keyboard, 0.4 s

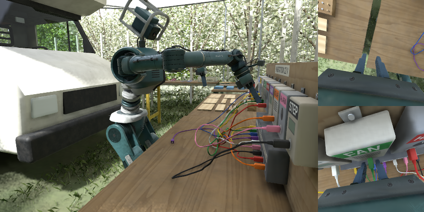R 428 151 932, 49 86 -17, -35 1 -94, 28. L 321 136 1535, 19 98 -7, -34 0 -94, 28. Base. Camera 368, 0 18 98, 100 2 0

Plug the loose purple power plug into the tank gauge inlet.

R> a49 r31 w1 i1 j1 L> a8 f2 s56 k1 e7 l2
